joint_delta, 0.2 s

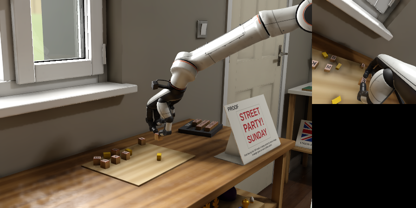R joints -3 22 97 -43 42 47, 720 -19 816, -4 4 -100, 84 -54 -6, 7, tips 24 47 155, 25 86 156, 9 64 89, -14 61 80, -31 59 72. Torso joints 349. Base. Camera 179 1162 1218, 42 -88 -21, -90 -43 1

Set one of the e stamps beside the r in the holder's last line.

R581500497626447301493t501511495i502490495m500500500r499500500l501500500 B500500500
